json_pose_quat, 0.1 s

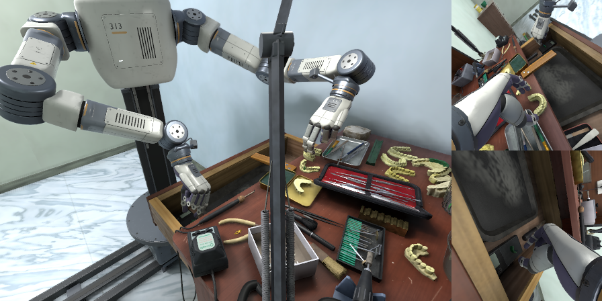R 521 14 678, 16 -40 -90, 77 62 -14, 11, tips 15 28 124, 15 65 125, 6 44 68, -10 43 60, -21 40 55. L 591 391 826, -8 5 -100, -28 96 7, 58, tips 15 -10 124, 24 -83 125, 6 -83 125, -10 -42 58, -22 -41 52. Base. Camera 995 -84 1134, -79 36 -49, 44 90 -4
{"right": {"position": [0.521, 0.014, 0.678], "rotation": [0.158, 0.408, 0.886, -0.152], "gripper": 0.011, "thumb": [0.015, 0.028, 0.124], "index": [0.015, 0.065, 0.125], "middle": [0.006, 0.044, 0.068], "ring": [-0.010, 0.043, 0.060], "little": [-0.021, 0.040, 0.055]}, "left": {"position": [0.591, 0.391, 0.826], "rotation": [0.034, 0.140, -0.989, -0.031], "gripper": 0.058, "thumb": [0.015, -0.010, 0.124], "index": [0.024, -0.083, 0.125], "middle": [0.006, -0.083, 0.125], "ring": [-0.010, -0.042, 0.058], "little": [-0.022, -0.041, 0.052]}, "base": [0.000, 0.000, 0.000]}

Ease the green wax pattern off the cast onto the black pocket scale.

{"right": {"position": [0.517, 0.017, 0.719], "rotation": [0.158, 0.408, 0.886, -0.153], "thumb": [0.015, 0.029, 0.124], "index": [0.015, 0.065, 0.126], "middle": [0.006, 0.045, 0.072], "ring": [-0.010, 0.040, 0.064], "little": [-0.021, 0.040, 0.057]}, "left": {"position": [0.582, 0.386, 0.860], "rotation": [0.034, 0.141, -0.989, -0.031], "thumb": [0.015, -0.010, 0.125], "middle": [0.006, -0.084, 0.125], "ring": [-0.010, -0.041, 0.063], "little": [-0.022, -0.040, 0.056]}}
